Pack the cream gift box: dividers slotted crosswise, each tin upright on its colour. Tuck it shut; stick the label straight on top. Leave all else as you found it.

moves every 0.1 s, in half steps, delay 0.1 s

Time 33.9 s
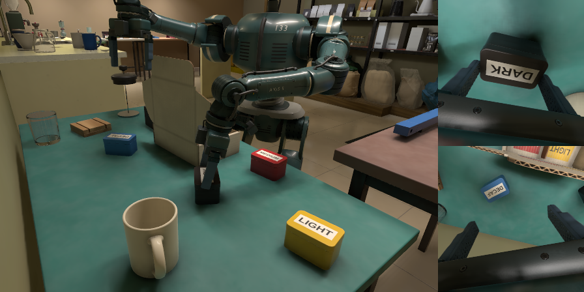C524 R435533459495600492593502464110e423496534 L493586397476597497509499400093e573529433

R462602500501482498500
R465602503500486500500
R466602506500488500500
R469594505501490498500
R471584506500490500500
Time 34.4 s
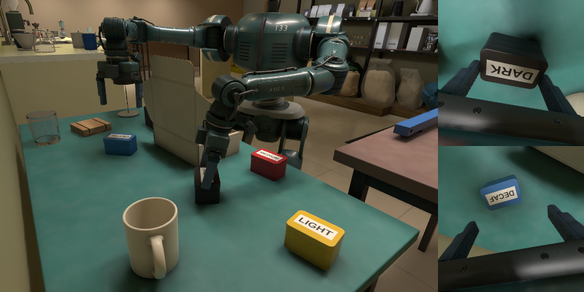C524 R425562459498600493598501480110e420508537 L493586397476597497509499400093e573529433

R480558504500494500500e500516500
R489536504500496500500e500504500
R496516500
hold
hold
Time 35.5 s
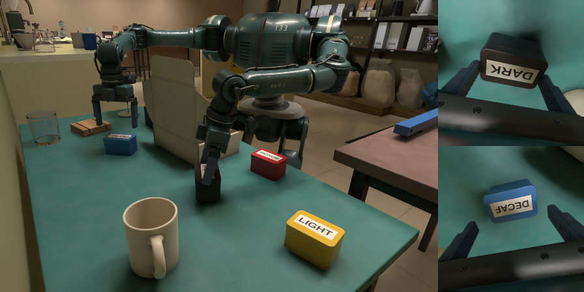C524 R420576459499600493599500486110e420513538 L494582397476597497510499400093e573528433

L559444530501492498500
L570452545503490499500
L563458563503488499500
L549460579501484498500
L526462588501480498500
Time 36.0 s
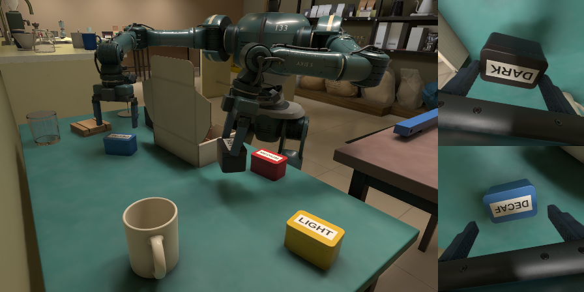C524 R420576459499600493599500486110e420513538 L509568409476597495519499402093e594523427

L507462592503478499500e510484498
L489464592503474499500e483478498
L477468593501470498500
L469480592500470500500
L464494594500470500500
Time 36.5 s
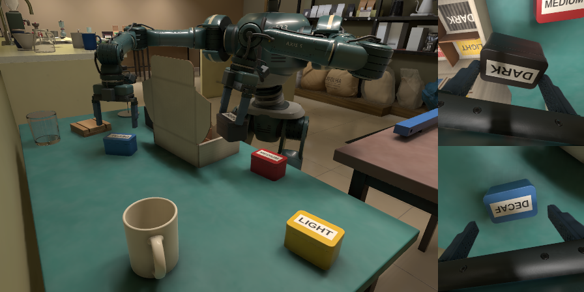C524 R420576459499600493599500486110e420513538 L508558434479597489543499410093e594518427

L462506593500470500500
L463516591501474503500
L469522583501480503500
L475522570500482500500
L480516550500488500500
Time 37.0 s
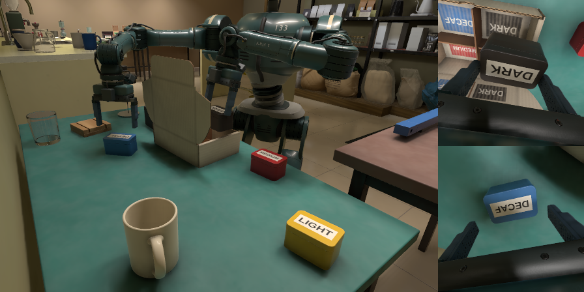C524 R420576459499600493599500486110e420513538 L499562458481597484563500423093e576519431

L487510532501494503500
L496504513
L500500504500498500500
hold
hold
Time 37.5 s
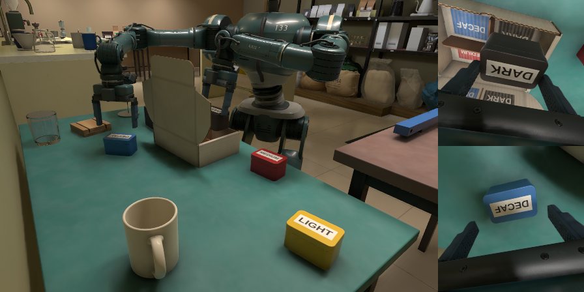C524 R420576459499600493599500486110e420512538 L496564464481597483568500426093e569521433

L502508496
L504520497500498500500
L503538499e504514500
L501552498e504520502
L501558498e505528503
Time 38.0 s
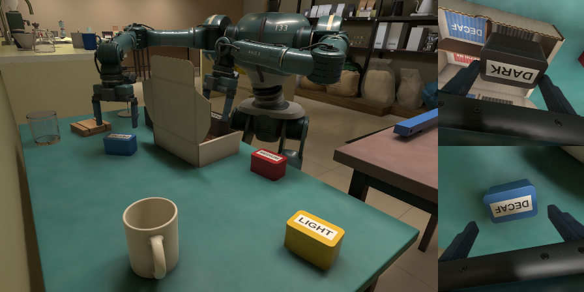C524 R420576459499600493599500486110e420513538 L497570464481597483568500427093e570523433

L500558500e505530503
L500546500
L500532500
L500520500
L500516500
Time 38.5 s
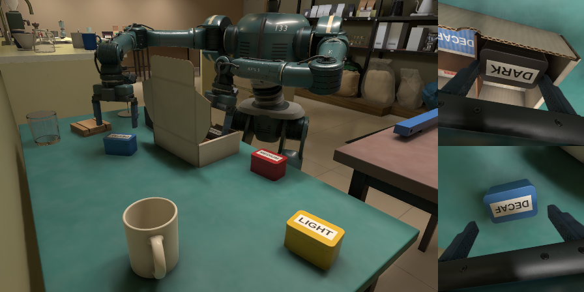C524 R420576459499600493599500486110e420513538 L497583464481597483568500427093e571530434

hold
L502502501
hold
hold
L501502498498502499510
L499500497498502499503
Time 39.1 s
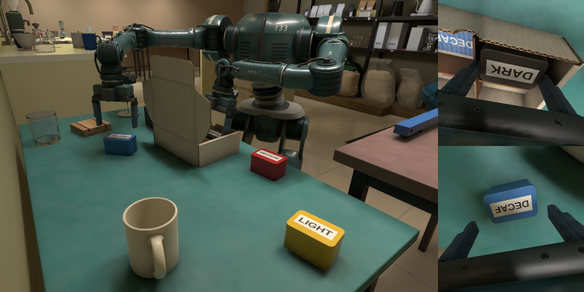C524 R420576459499600493599500486110e420513538 L497585464481597483568501427093e571531434

hold
L498498499
L500488500
L501474498
L506452487
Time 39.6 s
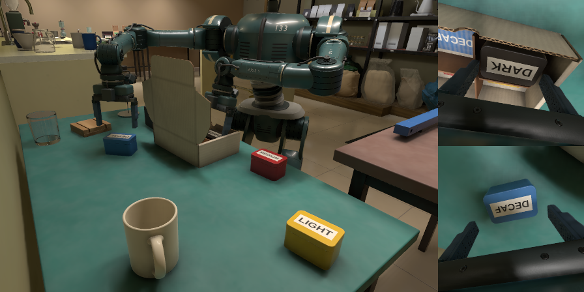C524 R420576459499600493599500486110e420513538 L497583464481597483568500426096e571530434

L512442470500498500500
L523460438
L534488412499498502514
L540500399496498503500e577488479
L541504400496500503500
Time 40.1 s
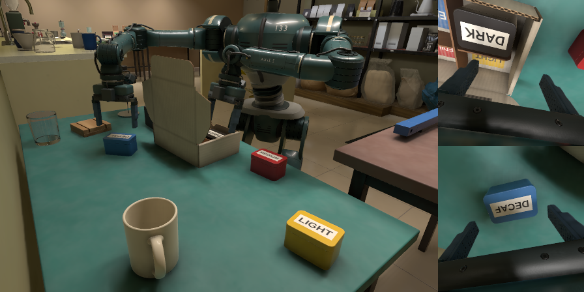C524 R420576459499600493599500486110e420513538 L503573448480596482569500427102e580525430

L541502402496498503500
L539502401496498503500
L540502399496498505500
L540502399495496506500
L539502401493496505500
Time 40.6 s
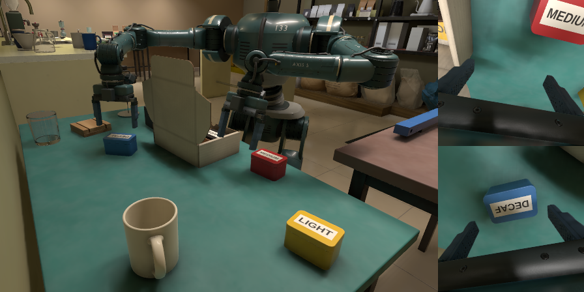C524 R420576459499600493599500486110e420513538 L514574420477595478570500428110e600524427

L540502399494496504500e543494503
L541502400496498505500e539492503
L541500400496498505500
L541500402496498505500
L539502401496498505500
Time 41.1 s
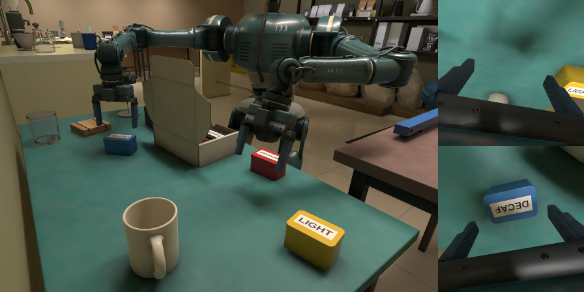C524 R420576459499600493599500486110e420513538 L526574392474593473572500430110e611523428

L540502399496498503500
L541500400497498501500
L541500402497498501500
L540500404
L537502409
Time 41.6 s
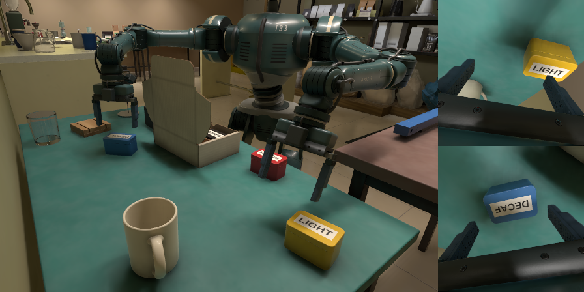C524 R420576459499600493599500486110e420513538 L537574364472592471573500431110e611524428

L533500418497500501500
L523500442
L513498464
L506498483
hold
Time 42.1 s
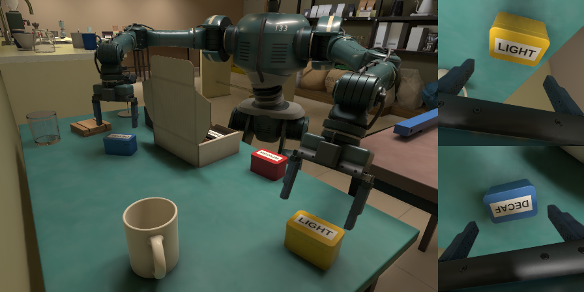C524 R420576459499600493599500486110e420513538 L544575348472591470573500431110e601524427

hold
L502510501
L503522504
L505534504e506508501
L507542503
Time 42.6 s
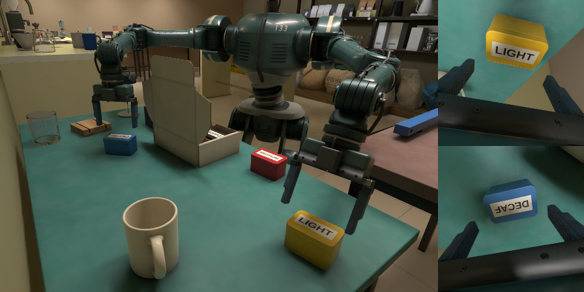C524 R420576459499600493599500486110e420513538 L545578348472591470573500431110e601525427

L507538503
L504528502
L500512500
hold
hold
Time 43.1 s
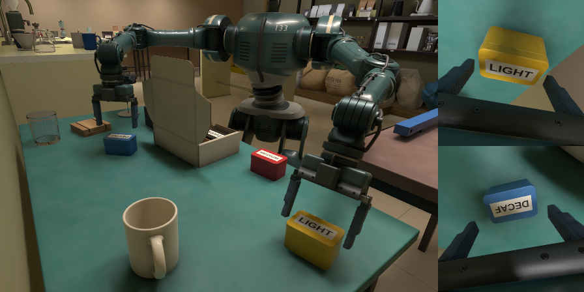C524 R420576459499600493599500486110e420513538 L546585348472591470573500431110e601528428

L500500500500498500494
hold
L500500500500500500494
hold
L500500500500500500494
hold
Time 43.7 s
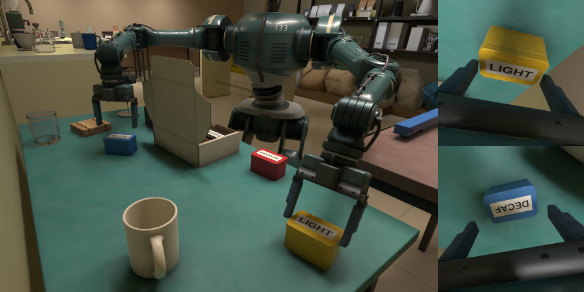C524 R420576459499600493599500486110e420513538 L546585348472591470573500432099e601528428

L500500500500500500494
hold
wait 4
L500488500
L498474504
L490458522
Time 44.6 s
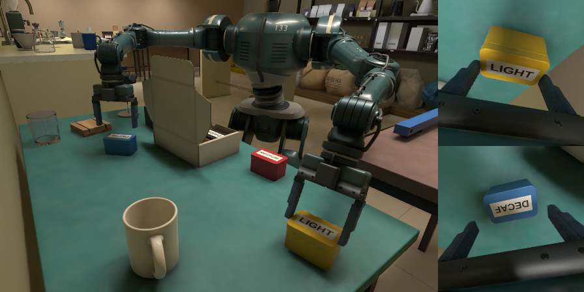C524 R420576459499600493599500486110e420513538 L546584348472591470573500432093e602527428

L482450547500502500500
L472456573
L466470590500502500500
L462478597
L463478595502502501500e525486503
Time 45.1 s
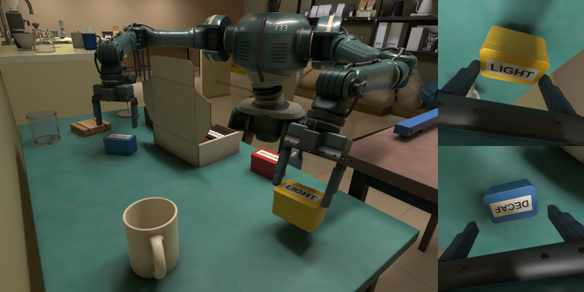C524 R420576459499600493599500486110e420513538 L540574363472591469572499431093e613524428

L462476597
L462476597502502501500
L465478596500504500500
L463478595
L461478595
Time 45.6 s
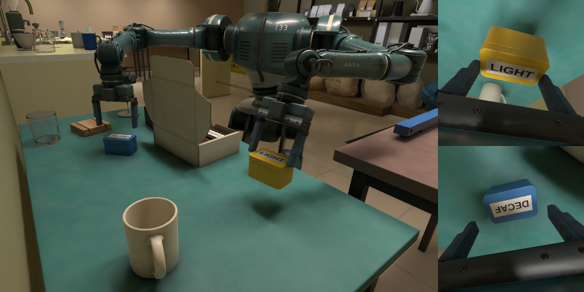C524 R420576459499600493599500486110e420512538 L530567390471591470571500430093e617521429

L459476595502502501500e472486493
L454476591e460482492
L449482588501504498500
L440486584
L432490581
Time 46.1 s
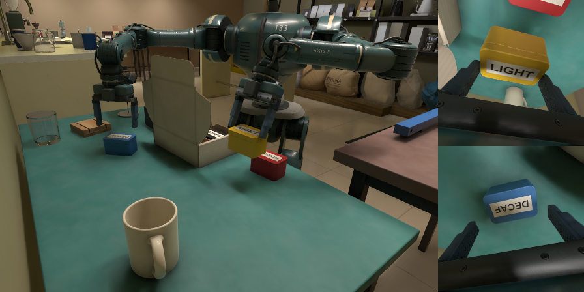C524 R420576459499600493599500486110e420513538 L517562416470591471570500428093e608518427

L428494576502502501500
L425500573
L422504569e410496512
L422508565499502502500
L428508558
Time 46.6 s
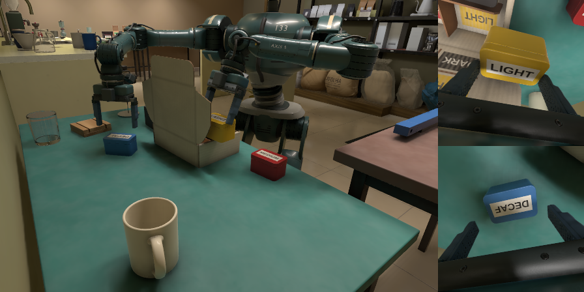C524 R420576459499600493599500486110e420513538 L497561437470591472569500427093e584518428

L435510553
L453508537
L472504522
L487500509
L496500503
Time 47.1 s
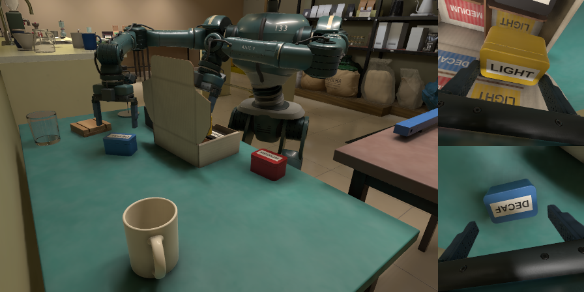C524 R420576459499600493599500486110e420513538 L482563449470591472568500427093e567519434

hold
hold
L502508501
L501520503
L502536501
